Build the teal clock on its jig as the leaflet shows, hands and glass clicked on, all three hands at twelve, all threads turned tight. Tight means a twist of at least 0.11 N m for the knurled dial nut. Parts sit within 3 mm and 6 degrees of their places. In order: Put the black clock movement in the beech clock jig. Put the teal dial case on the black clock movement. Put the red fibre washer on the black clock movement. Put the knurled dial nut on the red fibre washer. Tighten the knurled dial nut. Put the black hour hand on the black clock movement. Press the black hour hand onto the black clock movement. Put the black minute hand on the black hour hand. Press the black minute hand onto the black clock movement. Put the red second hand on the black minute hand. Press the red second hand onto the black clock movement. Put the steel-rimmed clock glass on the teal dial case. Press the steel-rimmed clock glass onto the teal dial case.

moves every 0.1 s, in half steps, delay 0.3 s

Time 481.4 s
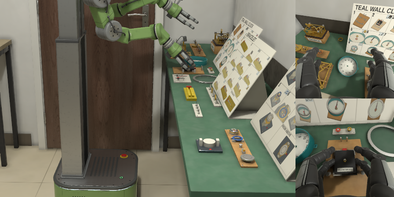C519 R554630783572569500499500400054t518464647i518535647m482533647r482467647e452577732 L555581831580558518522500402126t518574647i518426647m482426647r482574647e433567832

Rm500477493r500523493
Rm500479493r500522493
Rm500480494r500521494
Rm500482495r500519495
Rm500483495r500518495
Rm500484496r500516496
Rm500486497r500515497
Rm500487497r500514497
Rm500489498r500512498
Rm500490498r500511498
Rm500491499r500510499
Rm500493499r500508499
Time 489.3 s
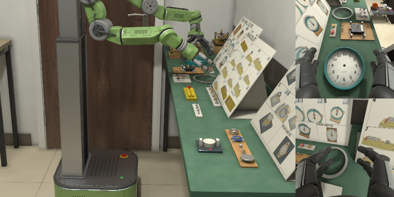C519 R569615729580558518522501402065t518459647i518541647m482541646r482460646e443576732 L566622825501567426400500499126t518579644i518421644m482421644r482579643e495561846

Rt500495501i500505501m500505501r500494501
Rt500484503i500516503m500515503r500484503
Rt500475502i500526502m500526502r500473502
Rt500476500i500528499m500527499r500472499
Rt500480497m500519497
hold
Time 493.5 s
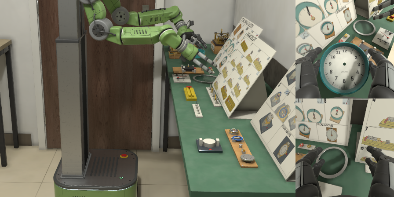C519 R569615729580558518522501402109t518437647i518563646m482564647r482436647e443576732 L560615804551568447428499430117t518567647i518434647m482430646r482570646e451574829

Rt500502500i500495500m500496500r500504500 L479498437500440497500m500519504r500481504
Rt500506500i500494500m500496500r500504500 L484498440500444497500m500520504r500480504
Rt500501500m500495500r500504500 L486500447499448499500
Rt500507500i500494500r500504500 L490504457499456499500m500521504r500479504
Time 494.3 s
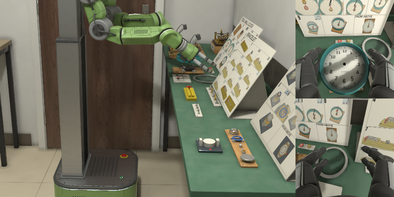C519 R569615729580558518522501402086t518448647i518550646m482554647r482446647e443576732 L554616783574567499499500400117t518567647i518434647m482430646r482570646e447574831

Rt500501500m500495500r500505500 Lm500524504r500476504
Rt500501500r500504500
Rt500503500m500498500 Lm500525504r500475504
Rt500506500i500488500m500489500r500511500 Lr500475504
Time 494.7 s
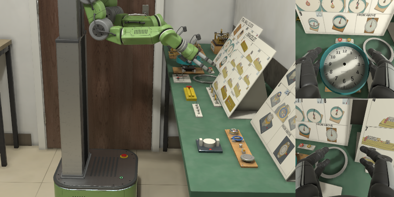C519 R569615729580558518522501402079t518451647i518546646m482548647r482452647e443576732 L554618783574567501502500400117t518567647i518434647m482430646r482570646e447574831

Rt500512499i500480498m500480498r500520498 Lm500526504r500474504
Rt500502500i500499499m500498499r500502499 Lm500527504r500474504
Rt500503500i500497499m500496499r500504499 Lr500473503
Rt500496499i500510500m500510500r500490500 Lm500528504
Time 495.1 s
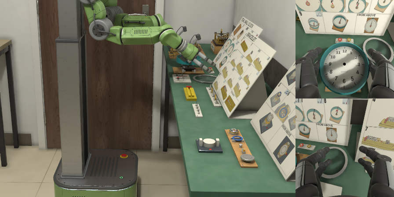C519 R569615729580558518522501402064t518458647i518537646m482538647r482461647e443576732 L554618783574567501501500400117t518567647i518434647m482430646r482570646e447574831

Lr500472504
Lm500529504r500472504
Lr500471504
Lm500529503r500470504
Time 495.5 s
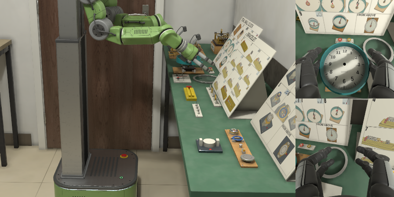C519 R569615729580558518522501402066t518458646i518540646m482540646r482459646e443576732 L554618783574567501501500400117t518567647i518434647m482430646r482570645e447574831

Lm500530503
Lr500469504
Lm500531504
Lr500468505
R497500503 Lm500532504
Lr500467505
Lm500533504
Lr500466504
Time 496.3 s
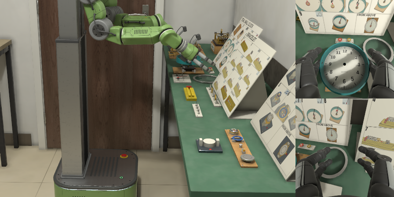C519 R569615729580558518522501402069t518457645i518542645m482543646r482457646e443576732 L554618783574567501501500400117t518567647i518434647m482431645r482570645e447574831

Lm500534504r500465504
hold
L499504501r500464505
L501508501m500535505
L501510501r500463505
L499510501m500536505r500463504
L497510500m500537505r500463504
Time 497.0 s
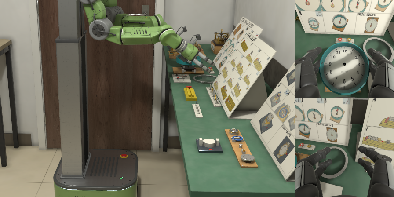C519 R569615730580558518522501402069t518457645i518542645m482543646r482457646e443576732 L554619783574567501501500400117t518567647i518434647m482430645r482569646e448574831

L497510500m500538505
L497510500m500539504r500462504
L499510501
L499510501m500540504r500462503
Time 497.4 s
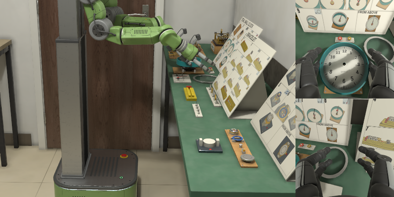C519 R569615730580558518522501402069t518457645i518542645m482543646r482457646e443576732 L554621783574567501501500400117t518567647i518434647m482430646r482569646e448574830

L499510501r500461503
L497510500m500541503
L497510500
Lm500542503r500460503
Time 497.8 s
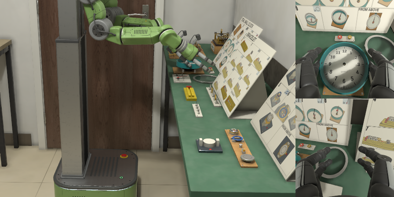C519 R569615730580558518522501402069t518457645i518542645m482543646r482457646e443576732 L554623783574567501501500400117t518567647i518434647m482430646r482569646e448575830

L499502501m500542503
Lm500543503
Lr500459503
Rt500503496i500498496m500498496r500503496 Lt500504500i500496500m500540505r500462505
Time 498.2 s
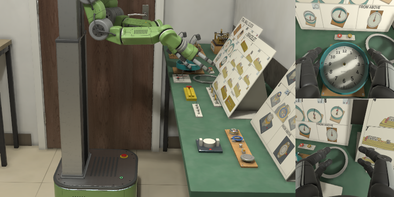C519 R569615730580558518522501402069t518457645i518542645m482543646r482457646e443576732 L554625783574567501501500400117t518567647i518434647m482430646r482569646e448575830

Rt500504500i500495500m500495500r500505500 Lt500509498i500490498m500534507r500469507
Rt500511499i500485498m500485498r500516498 L499498501t500511497i500488497m500529507r500473507
Rt500502500i500497500m500497500r500503500 Lm500527507r500475507
Rt500507497i500491497m500490497r500510497 Lm500525506r500476506
Rt500495498i500507498m500507498r500492498 Lm500523506r500478506
Rt500500499i500501499m500501499r500499499 Lt500501500m500521506r500480506
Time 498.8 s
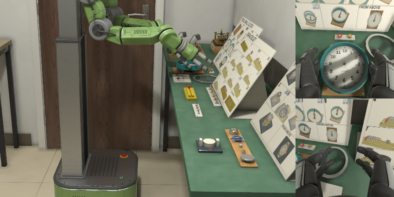C519 R568615730580558518522501402053t518464644i518533644m482534644r482467644e443576732 L554625783574567501501500400126t518578644i518422644m482430647r482570647e448575830

Rt500494499i500508499m500508499r500492499 Lm500520505r500481505
Rt500497500i500505500 Lm500518505r500483505
Lm500517504r500484504
Lm500515504r500486504
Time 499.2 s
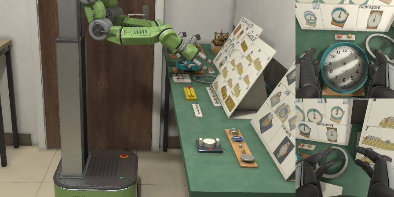C519 R568615730580558518522501402057t518463642i518536642m482536642r482464642e443576732 L554625783574567501501500400126t518579644i518421644m482429648r482571648e448575830

Rm500501500r500499500 Lm500513504r500488503
Lm500512503r500489503
Lm500510503r500491502
Lm500509502r500492502
Lm500507502r500494502
Lm500505502r500496501
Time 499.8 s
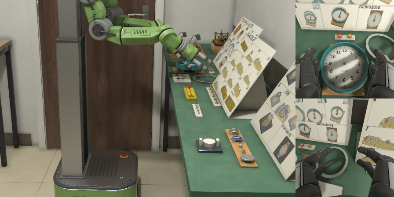C519 R569615730580558518522501402064t518460642i518540642m482540642r482460642e443576732 L554625783574567501501500400126t518579644i518421644m482429647r482571647e448575830

Lm500504501r500497501
Lm500503501r500498500
Lm500502500r500499500
Lm500500501r500501500
Lm500499500r500502500
Lm500498499r500503499
Lm500498499r500504498
Lm500497498r500504498
Lm500496498r500504498
Lm500496498
Lm500497499
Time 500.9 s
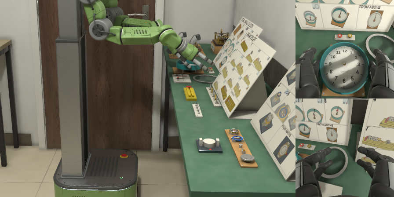C519 R569615730580558518522501402064t518460642i518540642m482540642r482460642e443576732 L554625783574567501501500400126t518579644i518421644m482425645r482576645e448575830

Rt500502497i500498496m500498496r500502496 Lr500501500
Rt500503499i500496499m500496499r500504499
Rt500509498i500487498m500487498r500513498
Rt500501499i500499500m500499500r500501500
Rt500505499i500491497m500491497r500509497
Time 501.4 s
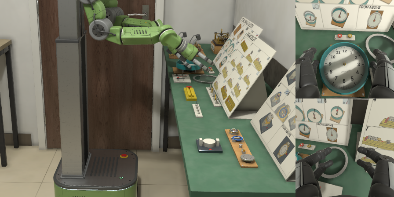C519 R569615730580558518522501402060t518462640i518538640m482538639r482462639e443576732 L554625783574567501501500400126t518579644i518421644m482421644r482579644e448575830

Rt500495499i500505497m500505497r500495497
Rt500500495i500502495m500502495r500498495
Rt500506497i500493498m500493498r500507498
Rt500500498i500501498m500501498r500499498
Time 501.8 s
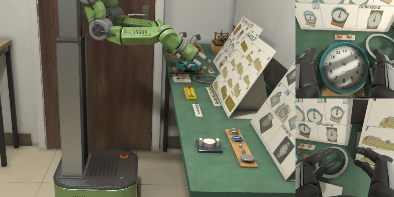C519 R569615730580558518522501402051t518465639i518532638m482532637r482468637e443576732 L554625783574567501501500400126t518579644i518421644m482421644r482579644e448575830

Rt500502500i500497499m500497499r500503499
Rt500506497i500490495m500490495r500510495
Rt500501496i500501495m500501495r500499495
Rt500502497i500499499m500499499r500501499
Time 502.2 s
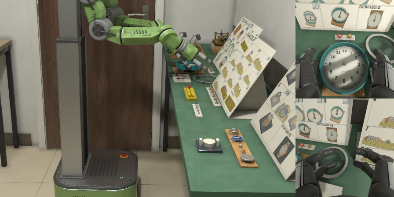C519 R569615730580558518522501402048t518467636i518531635m482531635r482469635e443576732 L554625783574567501501500400126t518579644i518421644m482421644r482579644e448575830

Rt500498498i500506499m500506499r500494499
Rt500498498i500504499m500504499r500496499
hold
Rt500500499i500499499m500499499r500501499
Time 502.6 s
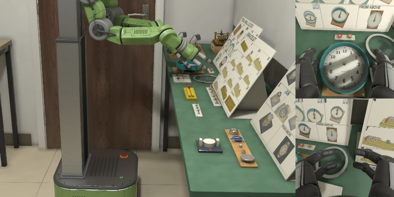C519 R569615730580558518522501402043t518470632i518529632m482529632r482471632e443576732 L554625783574567501501500400126t518579644i518421644m482421644r482579644e448575830

Rt500501500i500496499m500496499r500504499
Rt500505499i500489497m500489497r500511497
Rt500499500i500499500m500499500r500501500
Rt500505498i500493498m500493498r500507498
Rt500502500i500502502m500502502r500498502
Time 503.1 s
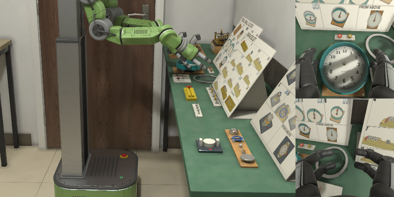C519 R569615730580558518522501402044t518469631i518529630m482529630r482471630e443576732 L554625783574567501501500400126t518579644i518421644m482421644r482579644e448575830

Rt500504500i500496500m500496500r500504500
Rt500508498i500488496m500488496r500512496
Rt500503501i500499501m500499501r500501501
Rt500506498i500494498m500494498r500506498
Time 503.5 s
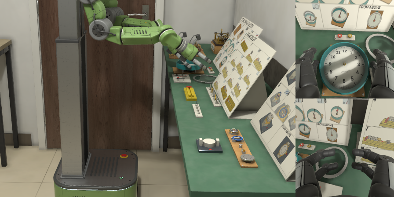C519 R569615730580558518522501402035t518473630i518524630m482524629r482476629e443576732 L554625783574567501501500400126t518579644i518421644m482421644r482579644e448575830

Rt500498502i500506503m500506503r500494503
Rt500499501
hold
Rm500503501r500497501
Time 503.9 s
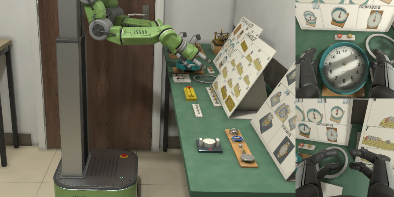C519 R569615730580558518522501402023t518479629i518518629m482518628r482482628e443576732 L554625783574567501501500400126t518579644i518421644m482421644r482579644e448575830

hold
hold
R495500530495496513500t500507500i500495500m500495500r500505500 L500474503
R492502558490492527500m500495500 L505452511
R491502572487490532500i500495500m500495500 L518458539500502497500
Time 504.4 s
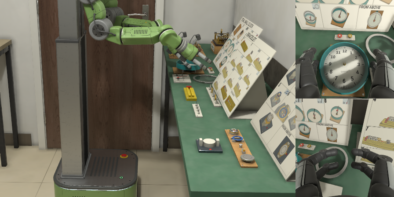C519 R569615730580558518522501402030t518477631i518523631m482523630r482477631e443576732 L554625783574567501501500400126t518579644i518421644m482421644r482579644e448575830

R491502575487488532500t500500499i500497499m500498499r500502499 L531478570500502494500
R491502578487488535500t500504496i500490495m500490495r500510495 L532490591499502493500
R489502578487488535500t500498500i500499500m500499500r500501500 L525492598499502493500
R490502576487488535500t500503498i500492497m500492497r500508497 L514494601502502493500
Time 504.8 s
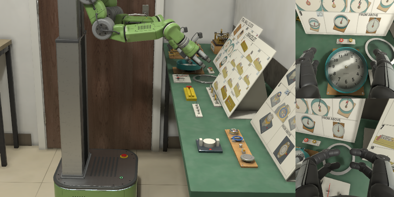C519 R567617741567572518527498404019t518483631i518518631m482519630r482481630e449574730 L557618788575566500500500400126t518579644i518421644m482421644r482579644e446574831

R490502576487488535500t500499502i500504503m500503503r500497503e576484524 L504494602502500493500
R490502576487490535500i500503502e579482533 L494496603500500494500
R490504576487490535500e580476537 L488496603500500494500
R493504576488488537500 L482496600502502493500
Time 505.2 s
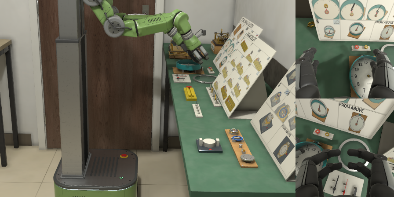C519 R565618757545588514536496407012t518484629i518512628m482513628r482487628e463571734 L562616809578563499499500400126t518579644i518421644m482421644r482579644e439573832

R496504576488488537500 L480496594
R506504575488488534500 L476498584502500496500
R520504573488488531500 L473498573502500496500
R547504552492492524500 L475498560502500496500
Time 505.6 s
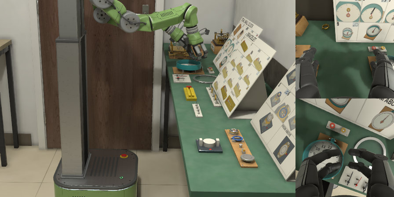C519 R563619773521598507544498410016t518484630i518516631m482516631r482484631e480564743 L560616830580560497498499400126t518579644i518421644m482421644r482579644e432572828

R570508530497496514500 L479496548502502496500
R565524510 L488496525
R544540499
R521546496500500497500 L497498497
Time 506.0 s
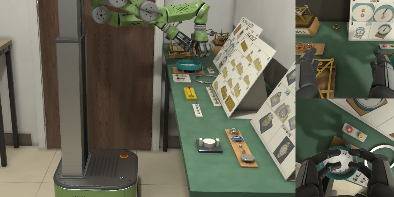C519 R569621786500600500550500413016t518484630i518516631m482516631r482484631e502551754 L555615845582558497497499400126t518579644i518421644m482421644r482579644e431572823

R507536496
R500522497
hold
hold
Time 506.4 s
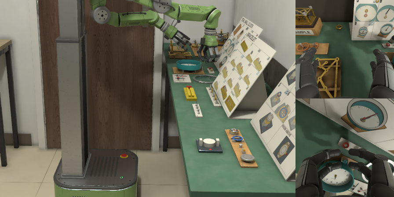C519 R577630787498600500550501414016t518484630i518516631m482516631r482484631e510546757 L554615847582557497497500400126t518579644i518421644m482421644r482579644e431572822

hold
hold
hold
hold
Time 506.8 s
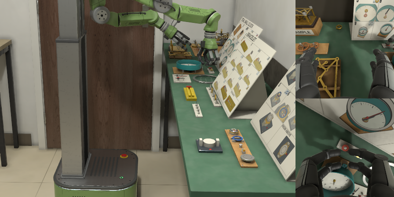C519 R578631787499600500550500414016t518484630i518516631m482516631r482484631e510547757 L554615847582557497497500400126t518579644i518421644m482421644r482579644e431572822

hold
hold
R497498497
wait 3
R497508497500510500500
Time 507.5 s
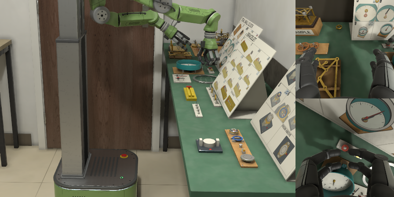C519 R578631787499600500550500414016t518484630i518516631m482516631r482484631e510547757 L554615847582557497497500400126t518579644i518421644m482421644r482579644e431572822

R496518498500520500500
R496522498
R497518500
hold
R499502499
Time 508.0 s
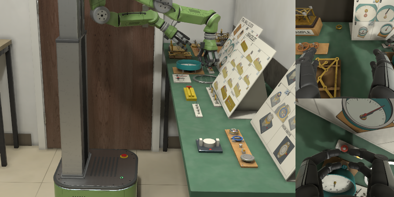C519 R577634787499600500543500410016t518484630i518516631m482516631r482484631e511547757 L554615847582557497497500400126t518579644i518421644m482421644r482579644e431572822

hold
hold
hold
Rt500505500i500495500m500495500r500505500
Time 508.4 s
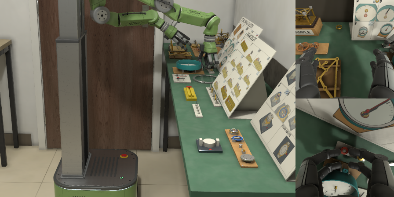C519 R578636787499600500543500410016t518484630i518516631m482516631r482484631e512546758 L554615847582557497497500400126t518579644i518421644m482421644r482579644e431572822

hold
Rt500505500i500495500m500495500r500505500
R494500497500502500500t500499499i500500499m500495500r500505500
R496500496t500499499m500495500r500505500
Rm500495500r500505500
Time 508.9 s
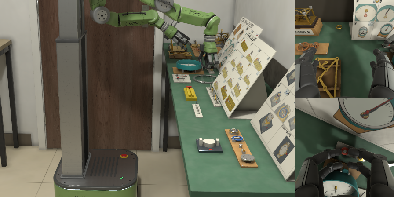C519 R578636787499600500543500410013t518486632i518515632m482512631r482488631e512546758 L554615847582557497497500400126t518579644i518421644m482421644r482579644e431572822

Rm500495500r500505500
Rt500503499i500496499m500498498r500502498
Rt500505498i500493497m500495496r500505496
hold
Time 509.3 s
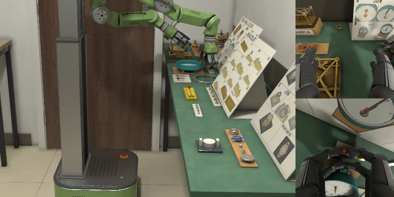C519 R577636787499600500542500409014t518485631i518515630m482507631r482493631e511546758 L554615847582557497497500400126t518579644i518421644m482421644r482579644e431572822

hold
Rm500496498r500504498
hold
hold
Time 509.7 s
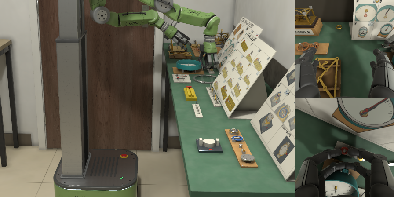C519 R577636787499600500542500409013t518486631i518514631m482506629r482494629e511546758 L554615847582557497497500400126t518579644i518421644m482421644r482579644e431572822

R496472498
R493446498e476518490
R475432494e456528484 Le501504501
R451432489
R425448483
R408472480
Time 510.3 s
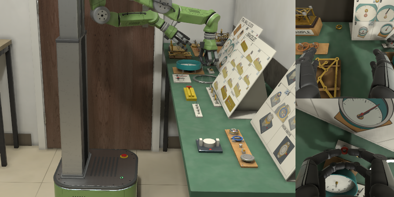C519 R576627787500600500542500409013t518486631i518514631m482506629r482494629e506550755 L554615847582557497497500400126t518579644i518421644m482421644r482579644e431572822

R407494481
R415506484
R431518486
R447526488
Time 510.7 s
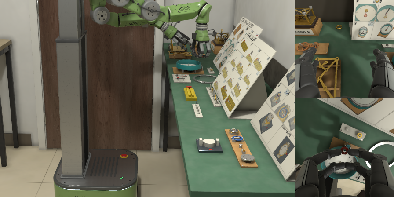C519 R559620783501600501542500409013t518486631i518514631m482506629r482494629e489558749 L554615847582557497497500400126t518579644i518421644m482421644r482579644e431572822

R470530492
R486530497
R496520498
hold
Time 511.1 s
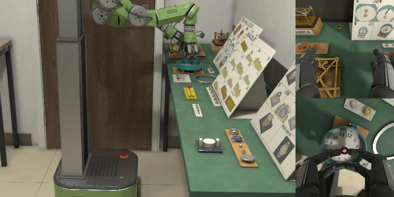C519 R548624781500600500542500409013t518486631i518514631m482506629r482494629e480563746 L554615847582557497497500400126t518579644i518421644m482421644r482579644e431572822

L497498500
R497498500
hold
hold
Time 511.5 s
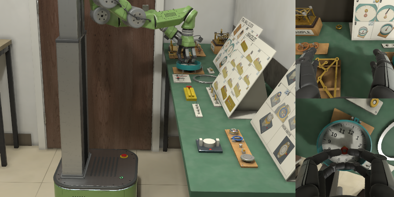C519 R548627781499600500542500409013t518486631i518514631m482506629r482494629e479563746 L554615847582557497497500400126t518579644i518421644m482421644r482579644e431572822

hold
R499500499
R499504499
R497508500500500497500
R497508500
R497508500
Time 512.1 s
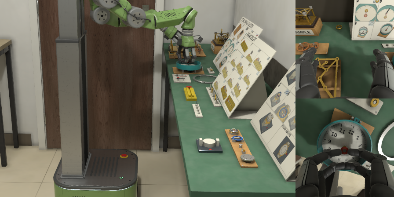C519 R548628781499600500542500409013t518486631i518514631m482506629r482494629e479563746 L554615847582557497497500400126t518579644i518421644m482421644r482579644e431572822

R499508499
R499508499
R499508499
R499508499
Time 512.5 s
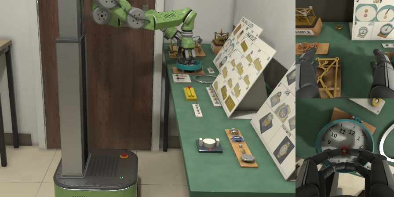C519 R548630781500600500542500409013t518486631i518514631m482506629r482494629e479564746 L554615847582557497497500400126t518579644i518421644m482421644r482579644e431572822

R497508500
R497506500
hold
hold
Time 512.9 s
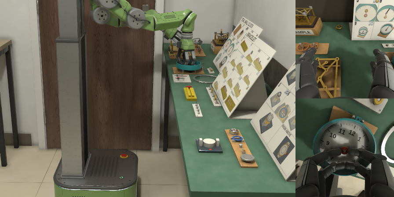C519 R548632781500600500542500409013t518486631i518514631m482506629r482494629e479565746 L554615847582557497497500400126t518579644i518421644m482421644r482579644e431572822

hold
R499498499496500510500
R500498500493500518500
R503496500490500521500
R500496500491500520500t500504498i500495498m500497499r500503499
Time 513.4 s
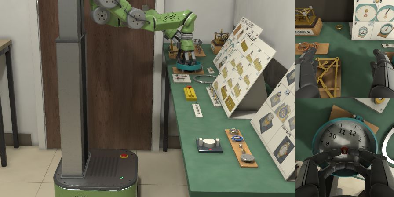C519 R547632781498600499542500409013t518486631i518514631m482506629r482494629e480564746 L554615847582557497497500400126t518579644i518421644m482421644r482579644e431572822

R500496500493500513500t500501500i500498500m500499500r500501500
Rt500499500i500501500m500501500r500499500
Rt500498500i500501500
Rt500497500i500503500m500502500r500498500
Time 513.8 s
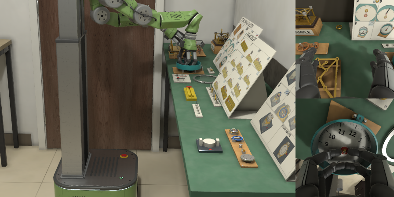C519 R548632781485599493542500409012t518486631i518515631m482506630r482494630e489559751 L554615847582557497497500400126t518579644i518421644m482421644r482579644e431572822

Rt500497500i500504500m500508500r500492500
R499498499t500499500i500502500
Ri500499500
Rt500501500r500497501
